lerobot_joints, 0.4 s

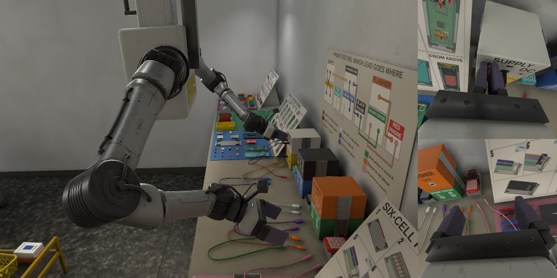R joints -27 68 -30 128 -45 -47 -78, 330 -361 177, 90 0 -44, 0 -100 0, 94. L joints 26 64 -73 108 -32 -44 -74, 474 357 140, 89 -1 -46, -1 -100 1, 8. Torso joints 527. Base. Camera 218 -995 681, -8 93 -37, 100 6 -6
{"right_j1.pos": -27.1, "right_j2.pos": 68.4, "right_j3.pos": -30.0, "right_j4.pos": 128.4, "right_j5.pos": -44.6, "right_j6.pos": -47.5, "right_j7.pos": -78.2, "right_grip.pos": 100, "left_j1.pos": 26.1, "left_j2.pos": 63.7, "left_j3.pos": -73.0, "left_j4.pos": 107.9, "left_j5.pos": -31.5, "left_j6.pos": -44.0, "left_j7.pos": -73.9, "left_grip.pos": 8, "t1.pos": 527.4, "forward.pos": 0.0, "left.pos": 0.0, "turn_left.pos": 0.0}

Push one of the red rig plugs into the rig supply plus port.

{"right_j1.pos": -27.2, "right_j2.pos": 68.4, "right_j3.pos": -30.0, "right_j4.pos": 128.5, "right_j5.pos": -44.7, "right_j6.pos": -47.5, "right_j7.pos": -78.1, "right_grip.pos": 100, "left_j1.pos": 25.4, "left_j2.pos": 64.2, "left_j3.pos": -73.1, "left_j4.pos": 108.6, "left_j5.pos": -31.4, "left_j6.pos": -44.6, "left_j7.pos": -74.0, "left_grip.pos": 0, "t1.pos": 527.5, "forward.pos": 0.0, "left.pos": 0.1, "turn_left.pos": 0.0}
